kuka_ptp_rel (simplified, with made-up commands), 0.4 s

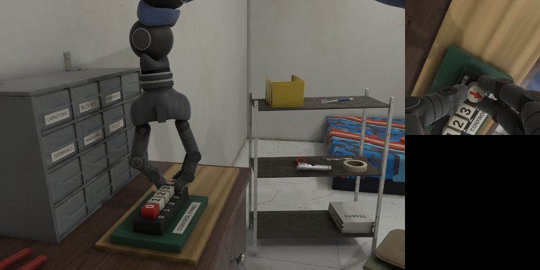R joints 114 19 -115 100 -67 23 -29, 742 1 78, -7 4 -100, -94 -33 5, 10, tips 0 -16 175, 15 16 177, -15 17 177. Torso joints 557. Base. Camera 555 579 343, 19 -94 -28, -98 -19 -4

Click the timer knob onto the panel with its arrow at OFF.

PTP_REL {A1 0.47, A2 0.01, A3 0.31, A4 -0.07, A5 -0.41, A6 0.55, A7 -0.07}
GRIP(0.0)
SET_thumb({thumb_x 0.0, thumb_y 5.4, thumb_z -4.4})
SET_index({index_x 0.0, index_y -3.3, index_z -1.5})
SET_middle({middle_x 0.0, middle_y -3.4, middle_z -1.5})
